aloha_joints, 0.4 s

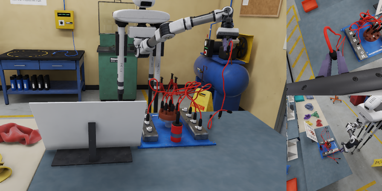R joints -15 119 -90 53 81 -100 74, 799 400 437, 53 -11 -84, -20 -98 0, 16. Torso joints 675. Base. Camera 2011 -248 605, -93 14 -33, 14 99 4
[-0.256, 2.071, -1.578, 0.918, 1.405, -1.743, 1.296, 0.14, 0.675, 0.000, 0.000, 0.000]

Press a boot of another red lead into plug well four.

[-0.322, 2.104, -1.574, 0.786, 1.380, -1.773, 1.206, 0.00, 0.675, 0.000, 0.000, 0.000]
